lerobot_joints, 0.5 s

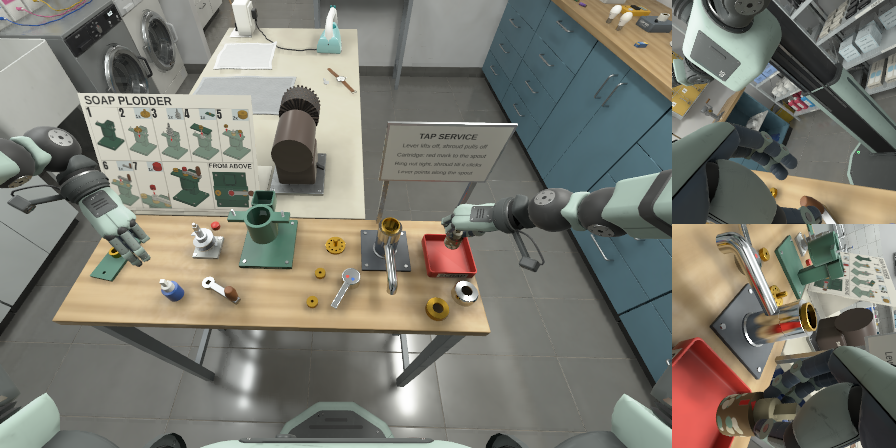R joints 138 33 -8 108 -24 -13 -103, 505 -270 110, 33 -9 -94, 29 96 1, 14, tips 12 25 104, 21 52 106, 4 52 105, -9 36 47. L joints 134 38 -7 78 -27 -96 -127, 403 361 191, -16 -14 -98, 63 74 -21, 35, tips 13 -16 105, 20 -63 105, 5 -63 105, -8 -34 56. Torso joints 821. Base. Head 0 53. Camera 130 1 645, 60 0 -80, 0 -100 0
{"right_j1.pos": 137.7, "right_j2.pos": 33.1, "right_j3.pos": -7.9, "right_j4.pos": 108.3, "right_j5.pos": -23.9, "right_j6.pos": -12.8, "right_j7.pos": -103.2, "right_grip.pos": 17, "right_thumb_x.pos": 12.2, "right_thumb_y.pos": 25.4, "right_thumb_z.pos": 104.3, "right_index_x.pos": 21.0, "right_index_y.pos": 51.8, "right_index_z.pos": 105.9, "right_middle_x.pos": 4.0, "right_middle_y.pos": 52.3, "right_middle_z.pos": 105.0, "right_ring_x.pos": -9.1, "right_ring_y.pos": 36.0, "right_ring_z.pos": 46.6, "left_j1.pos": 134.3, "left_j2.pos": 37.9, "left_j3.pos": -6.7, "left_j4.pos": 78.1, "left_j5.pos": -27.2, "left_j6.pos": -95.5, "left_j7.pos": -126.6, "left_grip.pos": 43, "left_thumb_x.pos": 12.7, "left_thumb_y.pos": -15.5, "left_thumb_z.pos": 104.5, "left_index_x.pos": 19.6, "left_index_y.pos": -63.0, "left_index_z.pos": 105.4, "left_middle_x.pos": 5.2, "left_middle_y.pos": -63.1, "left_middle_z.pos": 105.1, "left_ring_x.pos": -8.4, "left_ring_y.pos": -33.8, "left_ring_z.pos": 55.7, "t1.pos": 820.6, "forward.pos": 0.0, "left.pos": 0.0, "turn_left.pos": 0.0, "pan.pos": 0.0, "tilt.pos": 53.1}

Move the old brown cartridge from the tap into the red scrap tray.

{"right_j1.pos": 129.4, "right_j2.pos": 35.4, "right_j3.pos": -6.7, "right_j4.pos": 105.1, "right_j5.pos": -25.9, "right_j6.pos": -10.3, "right_j7.pos": -107.0, "right_grip.pos": 0, "right_thumb_x.pos": 14.9, "right_thumb_y.pos": 46.6, "right_thumb_z.pos": 96.2, "right_index_x.pos": 18.1, "right_index_y.pos": 39.1, "right_index_z.pos": 101.0, "right_middle_x.pos": 4.7, "right_middle_y.pos": 43.2, "right_middle_z.pos": 100.8, "right_ring_x.pos": -9.1, "right_ring_y.pos": 36.1, "right_ring_z.pos": 46.6, "left_j1.pos": 130.1, "left_j2.pos": 20.3, "left_j3.pos": -24.1, "left_j4.pos": 83.1, "left_j5.pos": -42.9, "left_j6.pos": -82.7, "left_j7.pos": -141.5, "left_grip.pos": 43, "left_thumb_x.pos": 12.8, "left_thumb_y.pos": -15.4, "left_thumb_z.pos": 104.5, "left_index_x.pos": 19.6, "left_index_y.pos": -63.6, "left_index_z.pos": 105.6, "left_middle_x.pos": 5.2, "left_middle_y.pos": -62.4, "left_middle_z.pos": 105.3, "left_ring_x.pos": -8.4, "left_ring_y.pos": -33.8, "left_ring_z.pos": 56.4, "t1.pos": 820.7, "forward.pos": 0.1, "left.pos": 0.0, "turn_left.pos": 0.0, "pan.pos": 0.0, "tilt.pos": 53.1}
